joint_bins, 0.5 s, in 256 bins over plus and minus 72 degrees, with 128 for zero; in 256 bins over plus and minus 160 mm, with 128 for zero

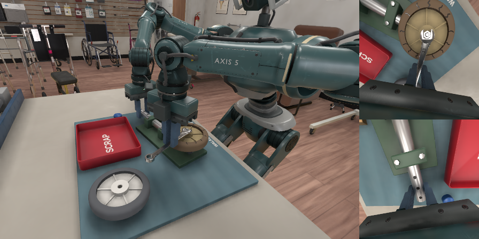R joints 114 22 -123 97 -69 65 -38, 460 -90 43, 0 0 -100, 98 20 0, 25. L joints 106 42 -101 97 102 -88 81, 478 192 107, 0 -1 -100, -45 89 -1, 12. Torso joints 265. Base. Camera 649 540 382, -42 -76 -48, -89 46 5

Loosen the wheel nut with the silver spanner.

128 128 128 128 128 128 128 0 129 132 127 132 128 127 147 0 128 128 128 128
